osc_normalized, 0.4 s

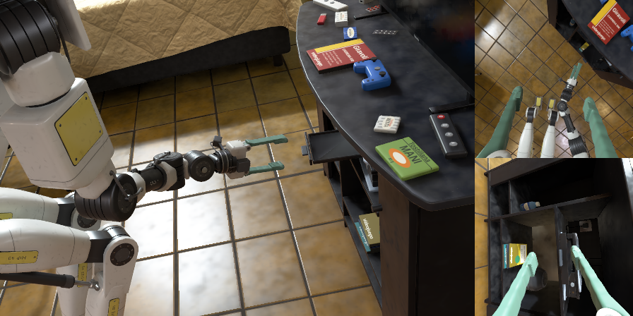R 662 -215 381, 93 -23 -28, 27 -7 96, 70. L 589 -28 901, 6 0 -100, 0 -100 0, 124. Camera -103 -1195 1254, 44 69 -57, 76 -63 -18

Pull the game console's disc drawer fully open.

done
